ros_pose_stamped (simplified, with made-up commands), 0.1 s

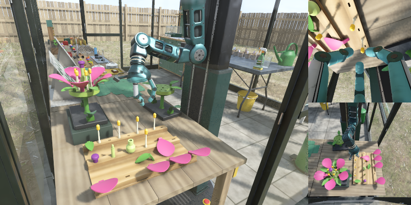R 276 15 181, -19 12 -98, -83 -55 9, 30, tips 0 -23 152, 20 12 152, -20 11 152. Base. Camera 671 646 509, -53 -74 -41, -83 56 4
pose: {position: {x: 0.2762, y: 0.0153, z: 0.1810}, orientation: {x: -0.874, y: 0.472, z: 0.111, w: 0.008}}
gripper: {position: 0.0297}
thumb: {thumb_x: 0.0000, thumb_y: -0.0233, thumb_z: 0.1522}
index: {index_x: 0.0200, index_y: 0.0116, index_z: 0.1522}
middle: {middle_x: -0.0199, middle_y: 0.0115, middle_z: 0.1522}
base: {forward: 0.0000, left: 0.0000, turn_left: 0.000}

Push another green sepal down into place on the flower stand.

pose: {position: {x: 0.2753, y: 0.0153, z: 0.1813}, orientation: {x: -0.875, y: 0.472, z: 0.110, w: 0.008}}
gripper: {position: 0.0299}
thumb: {thumb_x: 0.0000, thumb_y: -0.0238, thumb_z: 0.1523}
index: {index_x: 0.0197, index_y: 0.0120, index_z: 0.1522}
middle: {middle_x: -0.0195, middle_y: 0.0119, middle_z: 0.1522}
base: {forward: -0.0005, left: 0.0000, turn_left: 0.000}
